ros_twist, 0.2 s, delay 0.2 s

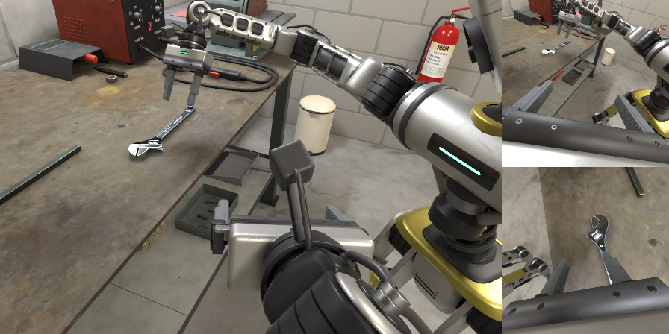R 409 -540 116, 39 40 -83, 68 -73 -3, 60. L 436 27 236, -32 -85 -41, -93 37 -3, 110. Camera 592 265 502, -36 -73 -59, -91 40 7

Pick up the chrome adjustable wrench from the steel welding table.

right_twist: {linear: {x: 0.056, y: -0.001, z: -0.148}, angular: {x: -0.05, y: 0.05, z: 0.04}}
right_gripper: {position: 0.060}
left_twist: {linear: {x: 0.000, y: 0.000, z: 0.000}, angular: {x: 0.00, y: 0.00, z: 0.00}}
left_gripper: {position: 0.110}
